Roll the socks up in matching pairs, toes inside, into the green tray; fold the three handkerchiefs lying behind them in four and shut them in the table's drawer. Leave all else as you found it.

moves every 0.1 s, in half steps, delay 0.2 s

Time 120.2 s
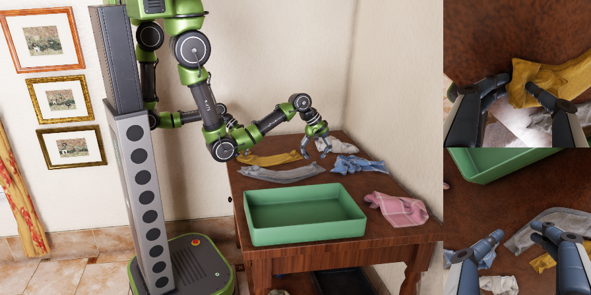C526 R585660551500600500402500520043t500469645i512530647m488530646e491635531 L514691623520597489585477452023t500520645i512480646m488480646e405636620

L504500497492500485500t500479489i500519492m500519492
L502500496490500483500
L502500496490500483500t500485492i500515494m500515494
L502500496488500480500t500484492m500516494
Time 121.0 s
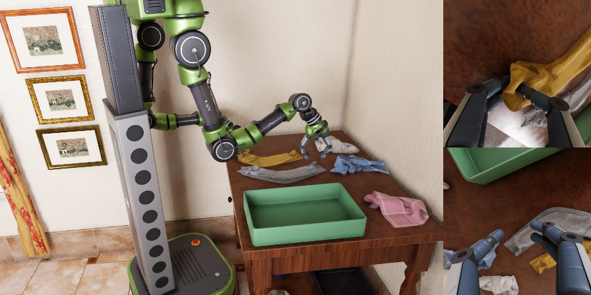C526 R586660551500600500402500520043t500469645i512530647m488530646e491635531 L516691622538590479578457456000t500505640i512492643m488491644e400635617

Lm500518492
hold
Lt500481489
Lm500518491
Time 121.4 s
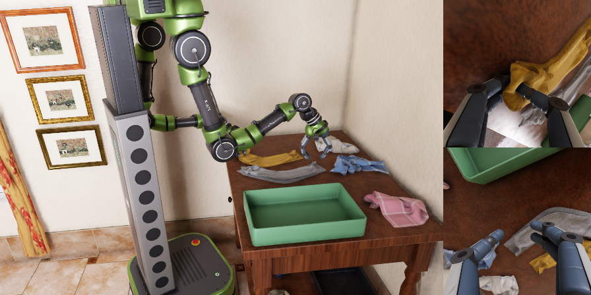C526 R586660551500600500402500520043t500469645i512530647m488530646e491635531 L517691622545586475574448458000t500505640i512492644m488491644e399635616

Li500517492
hold
hold
Li500518491
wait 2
L498496498503500504500
L500492498506500513500
L502488498513500522500
L502486498516500530500
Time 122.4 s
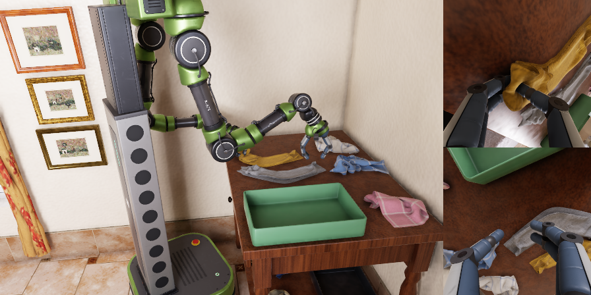C526 R586660551500600500402500520043t500469645i512530647m488530646e491635531 L517691622545586475574448458000t500505640i512493644m488492644e399634616

L502484498520500535500
L504484498522500537500
L504484498521500539500
L504484498523500539500
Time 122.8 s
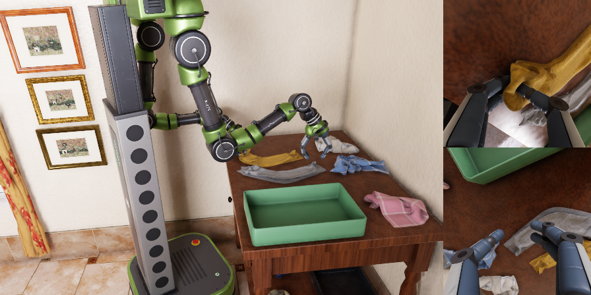C526 R586660551500600500402500520043t500469645i512530647m488530646e491635531 L517689622533593481580462454000t500505640i512493644m488492644e401635619

L504486497523498539500
L504486497523498539500m500519491
L504486497523498539500
L504486497521500539500
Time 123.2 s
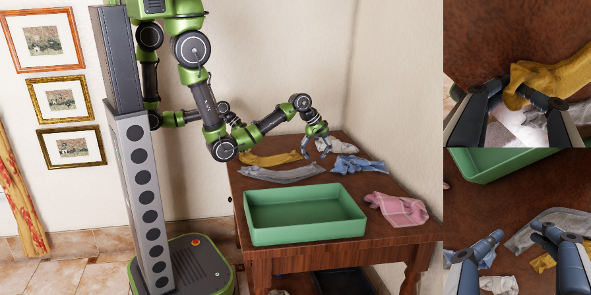C526 R586660551500600500402500520043t500469645i512530647m488530646e491635531 L517687622513599493586485451000t500505640i512493644m488491644e410637622

L504488497521500539500
L506488497521500539500
L507488495523500539500
L509488495523500541500t500481489
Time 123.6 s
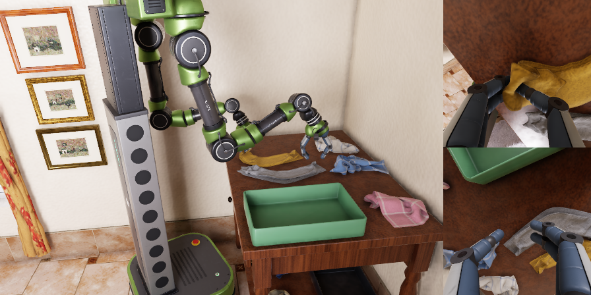C526 R586660551500600500402500520043t500469645i512530647m488530646e491635531 L518686621492600505587509451000t500505640i512493644m488492644e421637624

L509490493523500541500
L509492495521500539500
L509496493521500539500t500481489
L509498493521500539500
